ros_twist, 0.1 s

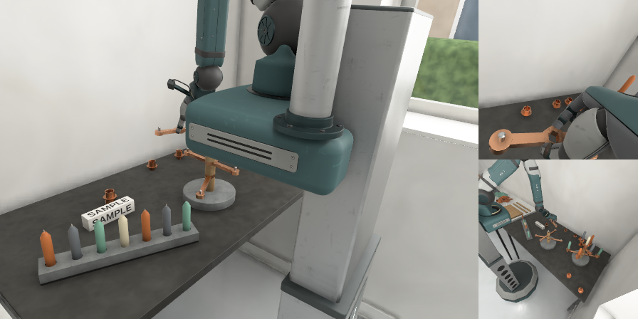R 502 -187 999, 29 22 -93, 61 -79 0, 13, tips 15 27 124, 16 66 125, 6 44 63. Base. Camera -203 561 1342, 49 -78 -40, -83 -55 7

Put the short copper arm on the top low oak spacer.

twist: {linear: {x: -0.189, y: -0.089, z: -0.001}, angular: {x: 0.01, y: -0.01, z: -0.36}}
gripper: {position: 0.000}
thumb: {thumb_x: 0.000, thumb_y: 0.000, thumb_z: 0.000}
index: {index_x: 0.000, index_y: 0.000, index_z: 0.000}
middle: {middle_x: 0.000, middle_y: 0.000, middle_z: 0.000}
cmd_vel: {linear: {x: 0.000, y: 0.000}, angular: {z: 0.00}}
